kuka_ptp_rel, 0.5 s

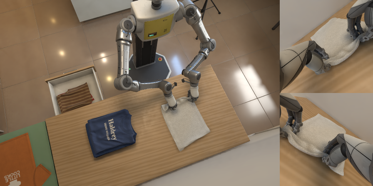R joints 69 37 -103 104 20 -59 111, 617 -31 822, 0 9 -100, 100 8 0, 9, tips 17 40 132, 25 63 134, 6 66 135, -11 63 132. L joints 27 33 -50 108 13 -72 59, 610 125 822, 0 -9 -100, -100 9 0, 11, tips 17 -38 132, 24 -63 135, 7 -65 135, -11 -62 131. Torso joints 773. Base. Camera 967 -447 2459, -31 11 -94, 34 94 0

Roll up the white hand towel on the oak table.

R: PTP_REL {A1 1.60, A2 0.29, A3 0.48, A4 -0.31, A5 6.51, A6 2.22, A7 -2.68}
R: GRIP(0.0)
R: SET_thumb({thumb_x 0.2, thumb_y 0.9, thumb_z -0.2})
R: SET_index({index_x -0.7, index_y -1.6, index_z -0.3})
R: SET_middle({middle_x 0.0, middle_y -1.5, middle_z -0.7})
R: SET_ring({ring_x 0.0, ring_y -0.9, ring_z 0.1})
L: PTP_REL {A1 2.28, A2 -0.05, A3 0.59, A4 -1.05, A5 5.56, A6 -2.90, A7 -1.24}
L: GRIP(0.0)
L: SET_thumb({thumb_x 0.1, thumb_y -1.8, thumb_z 0.1})
L: SET_index({index_x -0.2, index_y 2.7, index_z -1.3})
L: SET_middle({middle_x 0.1, middle_y 1.3, middle_z -0.1})
L: SET_ring({ring_x 0.0, ring_y 1.6, ring_z 0.2})
